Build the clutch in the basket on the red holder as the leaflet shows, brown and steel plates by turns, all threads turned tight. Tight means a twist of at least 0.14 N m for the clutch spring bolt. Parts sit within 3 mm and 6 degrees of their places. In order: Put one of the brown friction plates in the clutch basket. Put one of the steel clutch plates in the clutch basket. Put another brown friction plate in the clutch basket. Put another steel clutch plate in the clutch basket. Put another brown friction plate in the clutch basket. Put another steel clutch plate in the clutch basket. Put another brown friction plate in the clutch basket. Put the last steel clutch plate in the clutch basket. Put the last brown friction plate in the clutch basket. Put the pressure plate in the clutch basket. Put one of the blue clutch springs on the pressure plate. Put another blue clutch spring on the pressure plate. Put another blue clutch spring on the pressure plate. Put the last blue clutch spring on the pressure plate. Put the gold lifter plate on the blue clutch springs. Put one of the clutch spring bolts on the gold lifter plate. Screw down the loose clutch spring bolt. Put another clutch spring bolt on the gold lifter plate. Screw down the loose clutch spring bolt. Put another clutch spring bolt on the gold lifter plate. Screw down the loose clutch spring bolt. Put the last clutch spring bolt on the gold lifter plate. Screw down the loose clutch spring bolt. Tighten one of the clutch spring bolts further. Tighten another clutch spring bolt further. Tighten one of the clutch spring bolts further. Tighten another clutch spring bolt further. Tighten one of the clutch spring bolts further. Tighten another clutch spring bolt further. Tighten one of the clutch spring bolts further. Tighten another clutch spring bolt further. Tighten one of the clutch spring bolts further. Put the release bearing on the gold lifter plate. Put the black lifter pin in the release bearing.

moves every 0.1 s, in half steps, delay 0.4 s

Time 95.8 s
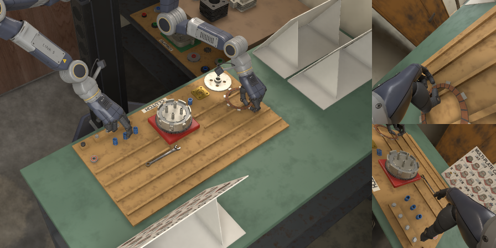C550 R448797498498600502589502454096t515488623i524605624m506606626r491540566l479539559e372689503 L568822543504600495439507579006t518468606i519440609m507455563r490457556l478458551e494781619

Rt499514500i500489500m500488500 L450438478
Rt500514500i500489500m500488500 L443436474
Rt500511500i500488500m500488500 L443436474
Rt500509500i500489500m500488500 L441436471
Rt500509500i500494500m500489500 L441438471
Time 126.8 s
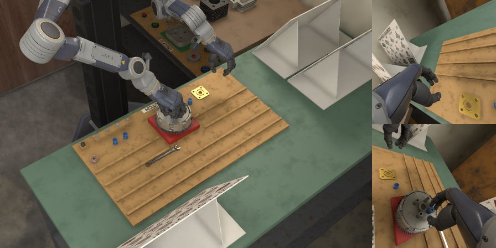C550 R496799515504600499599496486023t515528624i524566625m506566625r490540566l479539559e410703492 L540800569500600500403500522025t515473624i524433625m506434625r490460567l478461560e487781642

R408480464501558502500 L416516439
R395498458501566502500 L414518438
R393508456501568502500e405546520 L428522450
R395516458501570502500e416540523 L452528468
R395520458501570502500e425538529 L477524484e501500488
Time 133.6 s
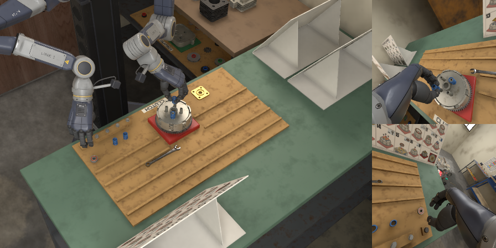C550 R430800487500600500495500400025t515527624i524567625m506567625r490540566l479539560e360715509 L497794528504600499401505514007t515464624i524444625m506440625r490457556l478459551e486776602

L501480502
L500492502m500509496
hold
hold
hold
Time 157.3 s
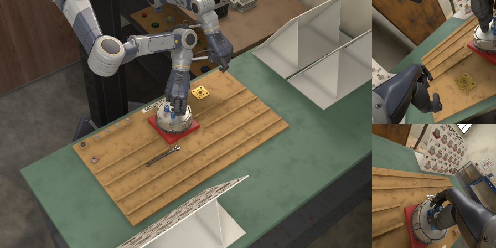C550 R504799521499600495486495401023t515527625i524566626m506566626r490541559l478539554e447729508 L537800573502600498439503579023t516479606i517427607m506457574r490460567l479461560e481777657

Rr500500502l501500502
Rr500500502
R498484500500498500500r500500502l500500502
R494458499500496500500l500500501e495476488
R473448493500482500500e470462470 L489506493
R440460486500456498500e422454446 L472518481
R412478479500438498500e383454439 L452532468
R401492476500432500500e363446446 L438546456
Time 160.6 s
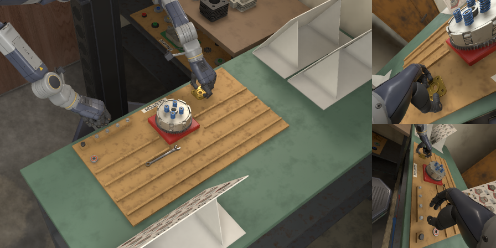C550 R433800503503600501599497513023t515528625i524566626m506566626r490541566l479539559e360690511 L523823562502600497439503579023t516479606i517427607m506457574r490460567l479461560e484776659

Lt500498500i500504500
Lt499503500i500504500
Lt500499499i500503499r500500499l500500499
Lt500492497i501508496m500500497r500500497l500500498
Lt501485495i502512494l501500497
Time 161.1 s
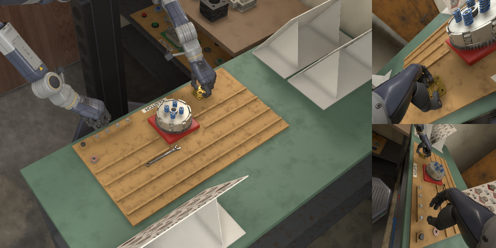C550 R433800503503600501599497513023t515528625i524566626m506566626r490541566l479539559e360690511 L523823562502600497439503579015t517475606i518433607m506457574r490460567l479461560e484776659

Lt501484494i503515492m500500497r500500497
Lt501483494i503517492m500500497r500500497l501499497
Lm500500497r500500497
Lm500500497r500500497l500500498
Lm500500497r500500497l500500498
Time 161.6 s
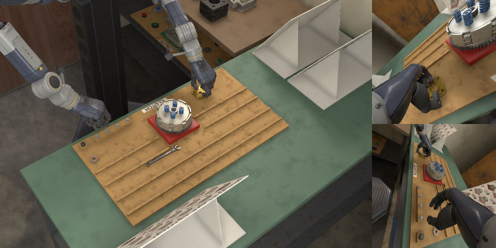C550 R433800503503600501599497513023t515528625i524566626m506566626r490541566l479539559e360690511 L523822562502600497439503579015t517475606i517433608m506457572r490460564l479461558e484776659

hold
Lm500500497r500499497l500499498
Rt500496501i499506502m499496497
Rt500484502i497519503m499484485
Rt500471501i494531500m499477466 Lm500499498r499499499l500499499
Rt500467497i495531496m500484457
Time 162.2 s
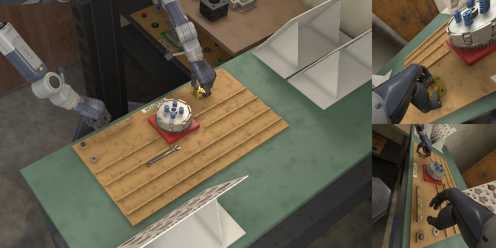C550 R433800503503600501599497513023t515528625i524566626m506566626r490541566l479539559e360690511 L523822562502600497439503579015t517475607i517433608m506456567r490460559l479461554e484776659

Rt500476496i494520495m501494471
Rm501499487 Lr500499499l500499499
Rm500500495
Rm500501496
hold
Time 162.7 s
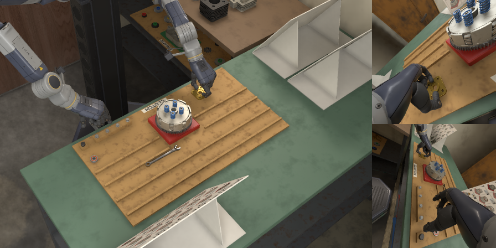C550 R433800503503600501599497513048t515505627i520592628m505544599r490541566l479539559e360690511 L523822562502600497439503579015t517475607i517434608m506456563r490459557l478459552e484776659

Rt501506502i500487502 L501498502
Rt501512501i500482498 L501490502
Rt500511501i500485495 L498476500
Rt500510499i500487485 L495460495
Rt500509495i501488486 L489444487
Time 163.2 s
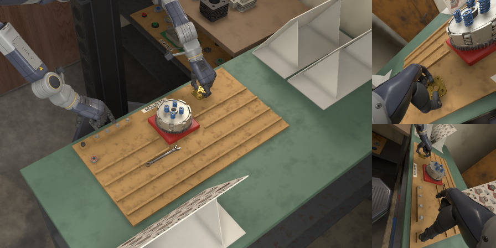C550 R433800503503600501599497513072t515487623i515606624m506543575r490541566l479539559e360690511 L523822562502600497439503579016t517475607i517434608m506455563r490458556l478458551e484776659

Rt500511488i501489490 L481426475
Rt501511484i502490497 L476416463
Rt500510487i501490499 L473412459t501482491r500499500
Rt501511493i501495500 L470418454
Rt501511498i501495500 L462434444
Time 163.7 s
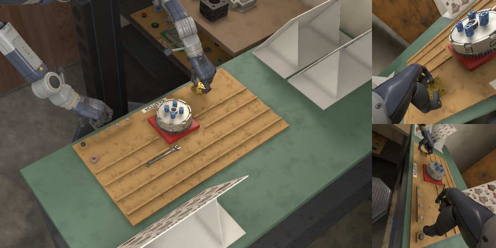C550 R433800503503600501599497513042t515504623i515579611m506543575r490541566l479539559e360690511 L522814560502600497439504579016t517475608i517434608m506455563r490458556l478458551e484777657

Rt501511499 L454454433
Ri500497500 L448476424
Rt500498499i500496498m500500499 L445494419
Rt500496500i500499500m500501500 L445504419
Rt501501500 L453514431
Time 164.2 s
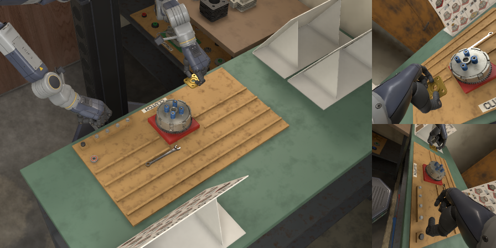C550 R433800503503600501599497513018t517522607i518567608m506543574r490541566l479539559e360690511 L514793547502600497439504579015t517475608i517434608m506455563r490457556l478458551e490782637

Rm500500501 L470532456
Rt500504500 L486536480
Rt500504498i501495497m500500499r500500499l500500499 L497522497
Rt500501500i499500500m500500499r500499500l501500500
Rm500501500
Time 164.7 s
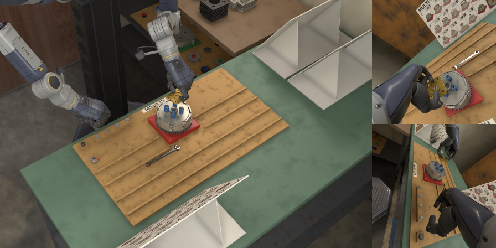C550 R433800503503600501599497513013t517526606i518563608m506544574r490541566l479539559e360690512 L500791525502600498439503579015t517475608i517434608m506455563r490457556l478458551e491781615

Rm500500501l500500501
Ri500501500 L500498502
hold
hold
hold
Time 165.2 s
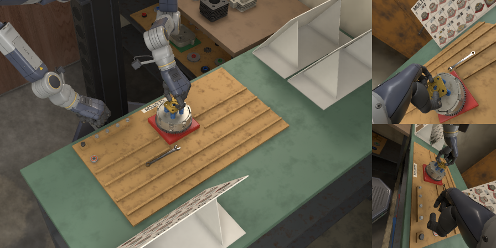C550 R433799503503600501599497513007t518531605i518562607m506543574r490540565l479539559e360690512 L498797522502600497439503579015t517475608i517434608m506455563r490457556l478458551e491781615

R501500502 L503502503497502505500
L504506501493502511500
L503508503494502509500
L503508505
L501506502
L500502502
L500500502
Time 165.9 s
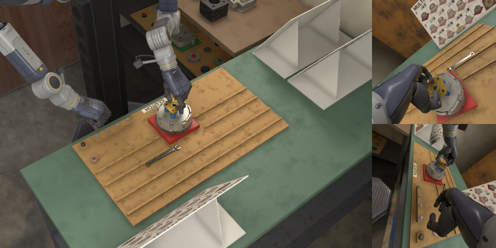C550 R433800503503600501599497513009t518530606i518564608m506544575r490540566l478539560e360690511 L498797522498600495440503580015t517475608i517434608m506455563r490457556l478458551e491781617

hold
hold
hold
hold
L499498504500498500500
hold
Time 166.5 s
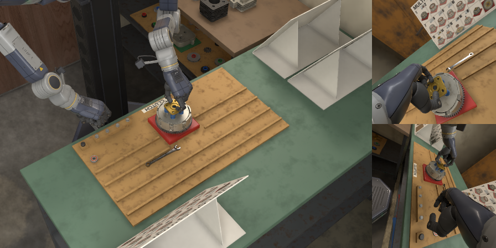C550 R433800503503600501599497513009t518530606i518564608m506544575r490540566l478539560e360690511 L498799522496600494440503580015t517475607i517434609m506455563r490457556l478458551e491781618

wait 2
L500500502t501491496i502509496
Lt499500500i500501500
Lt500502500i500499500
Lt499503500i499497500
Lt499505500i499495500
Lt499505500i499493500m500501503r500502502l500501502
Lt500503499i499495499m500501507r500501504l500501503
Lm500502507r500503504l501502506
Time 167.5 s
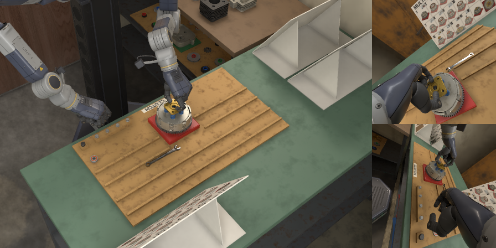C550 R433800503503600501599497513009t518530606i518564608m506544575r490540566l478539560e360690511 L498799522497600494440503580016t517475607i517434609m506455563r490457556l478458551e491781618

Lm500500506r500501505l500501504
Lt500499500m500499505r500500504l500500502
Lr500500504l500500502
Lr500500502
Lr500500502
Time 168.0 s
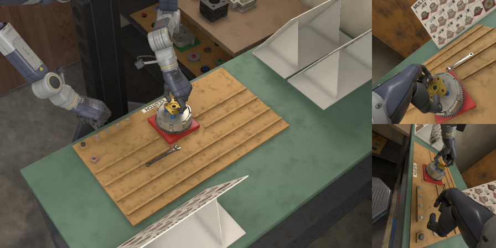C550 R433800503503600501599497513009t518530606i518564608m506544575r490540566l478539560e360690511 L498799522497600494440503580025t516481606i516426608m506457569r490459560l478459554e491781618

Ll501500501
hold
Lr500500501
Ll500501501
L501498502
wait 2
L502472507
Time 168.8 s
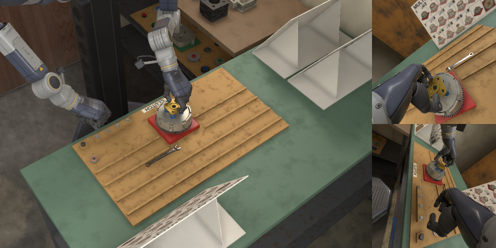C550 R433800503503600501599497513009t518530606i518564608m506544575r490540566l478539560e360690511 L498799522497600494440503580024t516480606i516426608m506456574r490459566l479460559e491781618

L511448515
L532454545
L557472578502500499500
L570484595
L573488598502500499500
L572482595505500497500
R500498502 L570474593
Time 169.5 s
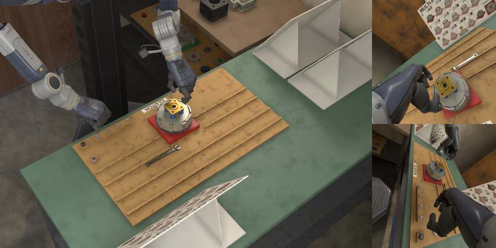C550 R433800503503600501599497513009t518530606i518564608m506544575r490540566l478539560e360690511 L503791529497600494440503580024t516480606i516426608m506456574r490460566l478461559e492781618

L570468593504500499500
L570464593
L570464593502500499500
L568466592505500497500
L562470583
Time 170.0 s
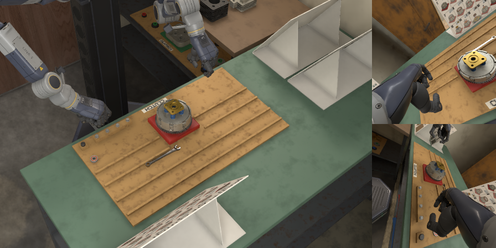C550 R433800503503600501599497513009t518530606i518564608m506544575r490540566l478539560e360690511 L523785555498600496440502580024t516480606i516426608m506456574r490460566l478461559e489782635

L550474567502498499500
L528484540
L509494513
L501500502
hold
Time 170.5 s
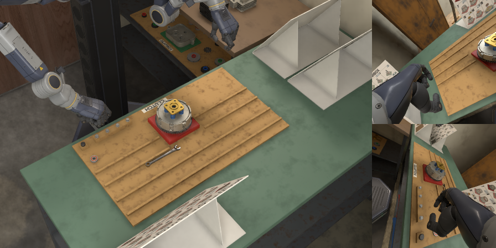C550 R433800503503600501599497513009t518530606i518564608m506544575r490540566l478539560e360690511 L541776579500600499439501580024t516480606i516426608m506456574r490460566l478461559e487782633

hold
hold
R519506517500506500500
R542514533500512500500
R561518547500518500500
R571522556498522500500
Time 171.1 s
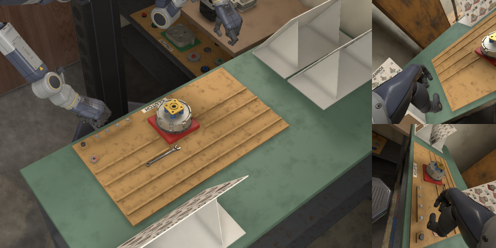C550 R433800503503600501599497513009t518530606i518564608m506544575r490540566l478539560e360690511 L543775582500600500439500579024t516480606i516426608m506456574r490460566l478461559e488782630

R574526559498522500500
R571528556500522500500
R549530543500516500500
R529530525498510500500e526552486
R512520511
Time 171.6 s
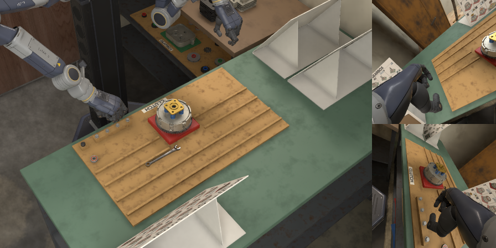C550 R447805514503600500600497498009t518530606i518564608m506544575r490540566l478539560e366696505 L543775582500600500439500579024t516480606i516426608m506456574r490460566l478461559e488782630

hold
hold
hold
hold
Re486514509
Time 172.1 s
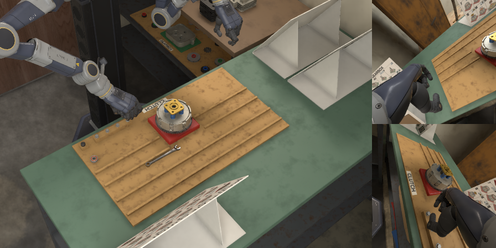C550 R457812522503600500599497487009t518530606i518564608m506544575r490540566l478539560e376710498 L543775582500600500439500579024t516480606i516426608m506456574r490460566l478461559e488783630

Re472524516
Re469528519
Re468530521
Re470528522
Re474532525
Re471532526
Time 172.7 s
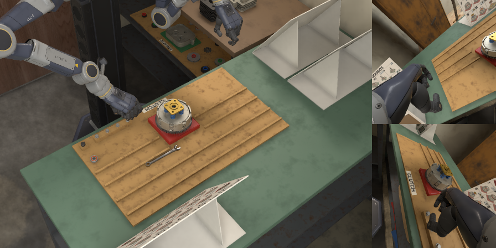C550 R457812522503600499599497487009t518530606i518564608m506544575r490540566l478539560e373713500 L543775582500600500439500579024t516480606i516426608m506456574r490460566l478461559e488782630

Re470536530
Re471540534
Re472542539
Re476542540
hold
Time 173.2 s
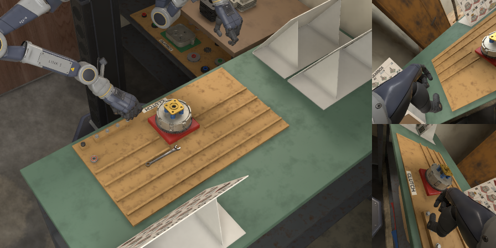C550 R457812522504600500599496487009t518530606i518564608m506544575r490540566l478539560e364722507 L543775582500600500439500579024t516480606i516426608m506456574r490460566l478461559e488782630

Re496510507
hold
hold
hold
R500518502
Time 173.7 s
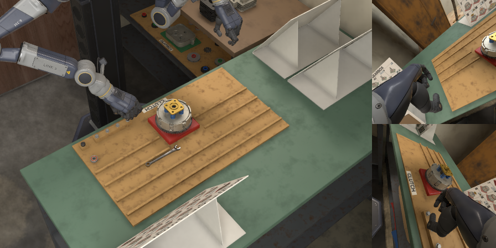C550 R457812522504600500599496487009t518530606i518564608m506544575r490540566l478539560e358731516 L543775582500600500439500579024t516480606i516426608m506456574r490460566l478461559e488782631

R500538500
R500540500
R500530502
R498516501
hold
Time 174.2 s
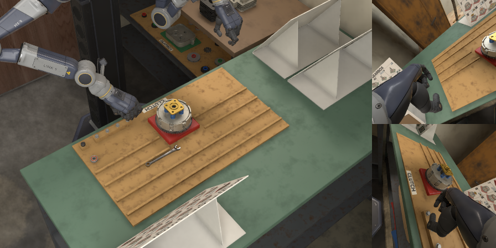C550 R457813522503600499599496487009t518530606i518564608m506544575r490540566l478539560e358733517 L543775582500600500439500579024t516480606i516426608m506456574r490460566l478461559e488782630

Rt500500501
hold
hold
R500500500
Rt500499502
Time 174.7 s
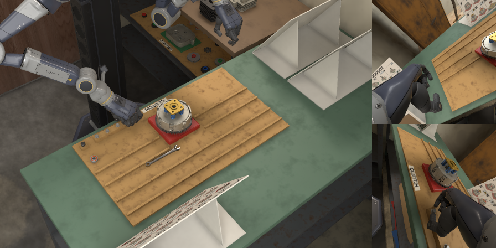C550 R457820522504600500599496487008t518530605i518564608m506544575r490540566l478539560e359737518 L543775582500600500439500579024t516480606i516426608m506456574r490460566l478461559e488782630

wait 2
R498500501t500505500i501495500
Ri500495500
Ri500495500
Ri500495500
Rt500498500i501495500
Rt500498499i500499499
Rt500502498i500498498m500500497r500501498l501500498
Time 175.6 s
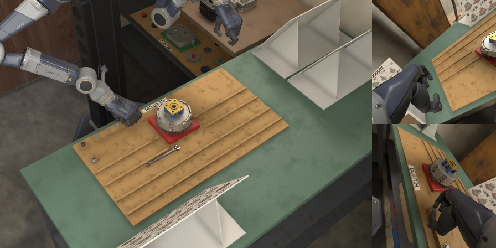C550 R457820522503600500599497487003t518534606i518560608m506543574r490540566l478539560e359737518 L543775582500600500439500579024t516480606i516426608m506456574r490460566l478461559e488782630

Rr500500497
Rt500504499i500497499m500500497r500500497l501500497
Rm500500497r500500497
Ri501496499m500500497r500500497l500500497
Rm500500497r500500497
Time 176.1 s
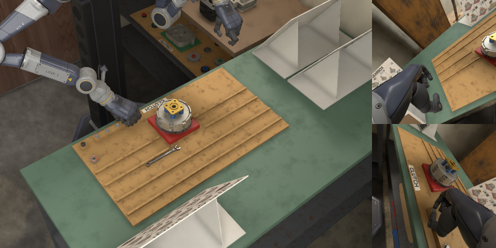C550 R457820522503600499599497487002t518534606i518557607m506543573r490540565l479539559e359737518 L543775582500600500439500579024t516480606i516426608m506456574r490460566l478461559e488782630

hold
Rm500500497r500501498l500501498e498508508
Re490522526
Re486534540
Ri500496498m500501498r500501499l500501499e487540546
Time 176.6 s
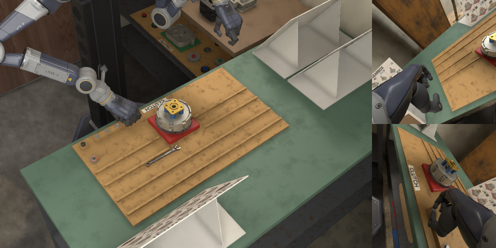C550 R457820522504600499599496487002t518534606i519557608m506544569r490540560l479539555e358737518 L543775582500600500439500579024t516480606i516426608m506456574r490460566l478461559e488782630

Re490542551
R500496500e493536546
R500486500e496516524
R501476502i501497498r499501499
R503472503500496500500t501502499i501498499m500500501r499501500
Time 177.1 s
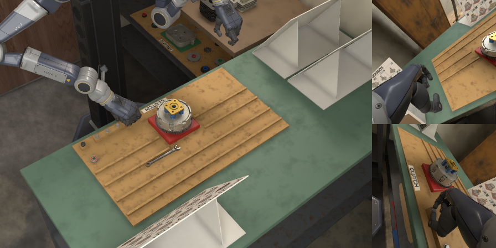C550 R457820522504600499599496487002t517534606i518557608m506544565r490541558l478541553e356743526 L543775582500600500439500579024t516480606i516426608m506456574r490460566l478461559e488782630

R510464500500486500500m500500502r500500501l501500501
R523446497500470500500i500498499m500499503r500500502
R534430494500454500500t500502499l500499502e544416395
R543420494500444500500e556416402
R548420495500440500500e566440423
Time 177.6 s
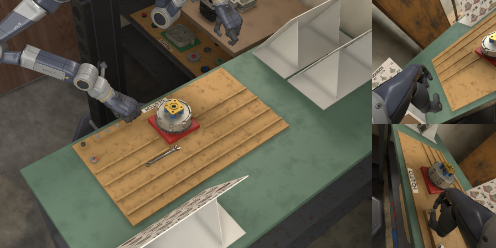C550 R457814521503600500599497490002t518534606i519557608m506545565r490542558l478541553e354746531 L543775582500600500439500579024t516480606i516426608m506456574r490460566l478461559e488782630

R550436498502438500500t500503499i501497499m500500501r500499501e572470441
R549456500502436499500i501496498l501500500
R548472497502436499500m500501500
R548484495500436500500t500504499i500495498m500501499r500501499l501501499
R548494495500436500500t500504498m500501498r500501498l500501498e604504469
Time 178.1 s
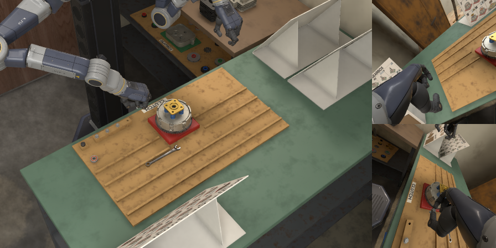C550 R468795519503600501593497537002t518534606i518557608m506544567r490542559l478540555e367727507 L543775582500600500439500579024t516480606i516426608m506456574r490460566l478461559e488782630

R548498495500436498500m500500498e606498476
R548498495500436500500t500505498m500500498r500500498e615496484
R548500495500438500500e619494494
R548502495498438500500e620492504
R544506496498440500500e616492513
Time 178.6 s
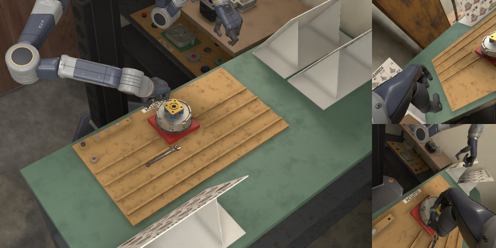C550 R482790518502600503554496584002t518534607i518557609m506545566r490542559l478541553e392728497 L543775582500600500439500579024t516480606i516426608m506456574r490460566l478461559e488782630

R535514498500450500500t500503499i501497498e600496520
R525518498500466500500m500500501r500500501e569500521
R511510498498484500500m500500502r500500502l501500501
R500502500
Rm500499502l500499502
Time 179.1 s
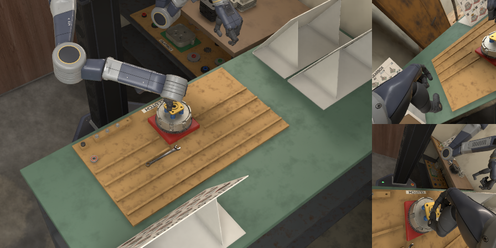C550 R494790517500600504503496600002t518534607i518557609m506544565r490542557l478541553e423726496 L543775582500600500439500579024t516480606i516426608m506456574r490460566l478461559e488782631

hold
hold
hold
R498500500
hold
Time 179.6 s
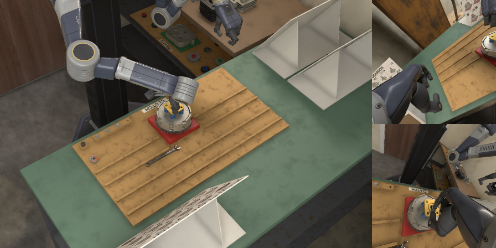C550 R497793516499600504487496599002t518534607i519557609m506544567r490542559l479541554e432726499 L543775582500600500439500579024t516480606i516426608m506456574r490460566l478461559e488782631

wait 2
R497508503
R497518503
R498520501
R498516501
R500508502
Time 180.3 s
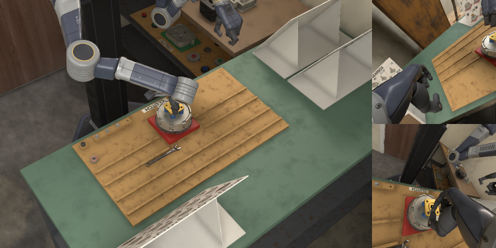C550 R497793516499600504487496599002t518534607i519557609m506543567r490542560l478540555e432726499 L543775582500600500439500579024t516480606i516426608m506456574r490460566l478461559e488782630

hold
hold
R498498501
hold
R498502501
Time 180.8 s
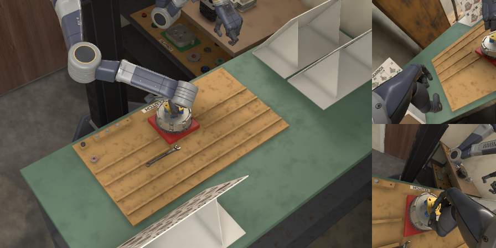C550 R497797516499600504487496599002t518534607i519557608m506543567r490542560l478540555e433729500 L543775582500600500439500579024t516480606i516426608m506456574r490460566l478461559e488782630

R500504502
R500506500
R498508500
R498506501
hold
Ri500496498
Rm500501499l501500499
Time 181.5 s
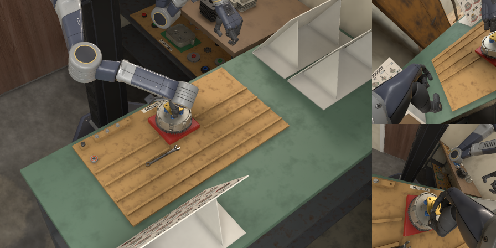C550 R498798516499600504487496599001t518534606i519557608m506543567r490542560l478540555e433729500 L543775582500600499439500579024t516480606i516426608m506456574r490460566l478461559e488782631

Rt501503500i501495498r500500499l501501499
R498502500t501503499m500501498l500501498
R498500500r500501498
hold
R499500504
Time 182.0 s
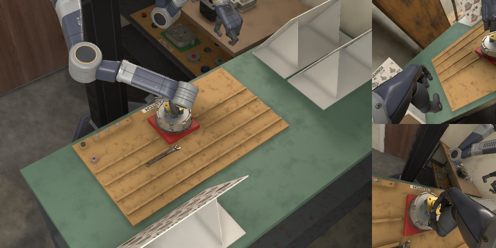C550 R498798516499600504487496599001t518535606i518557608m506544567r490542560l479540554e433729500 L543775582500600500439500579024t516480606i516426608m506456574r490460566l478461559e488782631

R497500503
R495500503
R493500502
hold
R496500499
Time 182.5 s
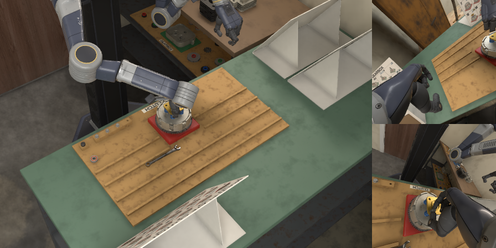C550 R498798516499600504487496599001t518534606i519556608m506545565r490543558l478541553e433729500 L543775582500600500439500579024t516480606i516426608m506456574r490460566l478461559e488782630

hold
R499500498
hold
R500500498
R502500500
